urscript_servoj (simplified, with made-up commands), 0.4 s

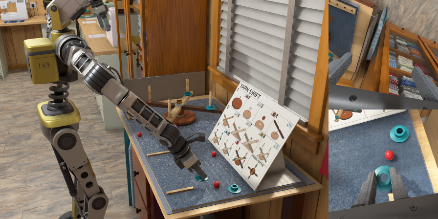R joints 70 93 -116 70 -28 20 -58, 348 -668 68, 57 -9 -82, -15 -99 0, 25. L joints 148 80 -107 121 -70 108 -137, 324 340 437, 26 0 -97, 0 100 0, 110. Torso joints 471. Base. Camera -227 -1614 778, 38 84 -39, 90 -43 -2
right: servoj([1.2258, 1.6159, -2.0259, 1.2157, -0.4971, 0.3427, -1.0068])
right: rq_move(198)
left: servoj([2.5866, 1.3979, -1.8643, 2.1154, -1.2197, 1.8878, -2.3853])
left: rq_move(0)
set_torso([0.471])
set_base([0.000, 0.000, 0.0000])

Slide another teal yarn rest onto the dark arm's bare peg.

right: servoj([0.9564, 1.7293, -1.6938, 1.5990, -1.3937, 0.2275, -0.1029])
right: rq_move(254)
